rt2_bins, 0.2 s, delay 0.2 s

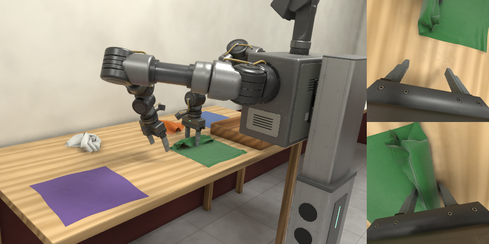R 521 -28 815, -1 0 -100, 100 -3 -1, 53. L 498 199 856, -1 -42 -91, -100 3 0, 90. Base. Camera -481 1079 1346, 67 -69 -28, -70 -71 7

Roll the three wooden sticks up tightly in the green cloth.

0 129 128 130 128 148 128 132 128 128 128 128 128 128 46 128 128 128
